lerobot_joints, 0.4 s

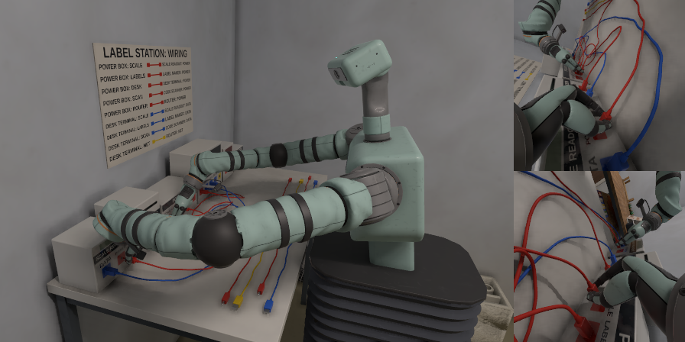R joints 79 25 -56 65 96 -61 -37, 636 37 52, 38 1 -93, -3 100 0, 3, tips 13 27 105, 13 49 106, 6 37 55. L joints 76 63 -71 69 142 -60 -74, 636 266 52, 34 0 -94, -1 100 -1, 3, tips 13 -28 104, 13 -51 105, 6 -37 56. Torso joints 190. Base. Camera 127 885 574, 26 -90 -34, -96 -29 4
{"right_j1.pos": 78.7, "right_j2.pos": 25.1, "right_j3.pos": -55.8, "right_j4.pos": 64.5, "right_j5.pos": 96.1, "right_j6.pos": -60.9, "right_j7.pos": -36.8, "right_grip.pos": 4, "right_thumb_x.pos": 12.6, "right_thumb_y.pos": 27.4, "right_thumb_z.pos": 104.6, "right_index_x.pos": 13.1, "right_index_y.pos": 49.1, "right_index_z.pos": 106.1, "right_middle_x.pos": 5.5, "right_middle_y.pos": 37.3, "right_middle_z.pos": 55.0, "left_j1.pos": 76.3, "left_j2.pos": 63.4, "left_j3.pos": -70.9, "left_j4.pos": 69.1, "left_j5.pos": 141.6, "left_j6.pos": -60.0, "left_j7.pos": -74.1, "left_grip.pos": 3, "left_thumb_x.pos": 12.8, "left_thumb_y.pos": -28.5, "left_thumb_z.pos": 104.3, "left_index_x.pos": 13.1, "left_index_y.pos": -50.7, "left_index_z.pos": 105.0, "left_middle_x.pos": 5.8, "left_middle_y.pos": -36.9, "left_middle_z.pos": 55.5, "t1.pos": 190.1, "forward.pos": 0.0, "left.pos": 0.0, "turn_left.pos": 0.0}

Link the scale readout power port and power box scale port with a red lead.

{"right_j1.pos": 78.6, "right_j2.pos": 25.6, "right_j3.pos": -56.8, "right_j4.pos": 66.4, "right_j5.pos": 91.9, "right_j6.pos": -58.9, "right_j7.pos": -33.3, "right_grip.pos": 0, "right_thumb_x.pos": 13.1, "right_thumb_y.pos": 32.6, "right_thumb_z.pos": 103.4, "right_index_x.pos": 13.9, "right_index_y.pos": 43.7, "right_index_z.pos": 104.6, "right_middle_x.pos": 5.5, "right_middle_y.pos": 37.4, "right_middle_z.pos": 55.3, "left_j1.pos": 76.3, "left_j2.pos": 62.2, "left_j3.pos": -70.5, "left_j4.pos": 66.9, "left_j5.pos": 142.4, "left_j6.pos": -62.5, "left_j7.pos": -75.9, "left_grip.pos": 0, "left_thumb_x.pos": 12.9, "left_thumb_y.pos": -32.1, "left_thumb_z.pos": 103.3, "left_index_x.pos": 13.1, "left_index_y.pos": -46.6, "left_index_z.pos": 103.8, "left_middle_x.pos": 5.7, "left_middle_y.pos": -37.0, "left_middle_z.pos": 55.8, "t1.pos": 190.1, "forward.pos": 0.1, "left.pos": 0.0, "turn_left.pos": 0.0}
